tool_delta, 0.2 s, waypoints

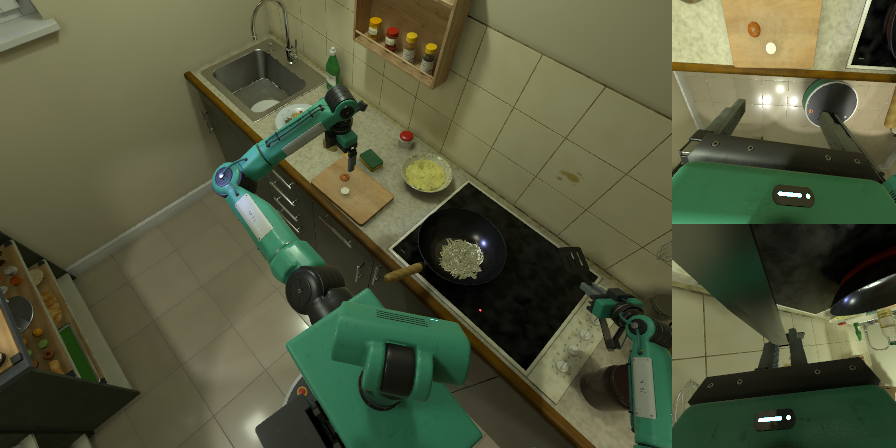R 751 985 372, -3 62 79, -100 -1 -3, 15. L 14 846 758, 0 100 0, 57 0 -82, 110. Base. Camera 2084, 0 86 51, 100 0 0

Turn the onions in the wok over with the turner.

R498501503500500500485 L501496502500500500500 B500500500
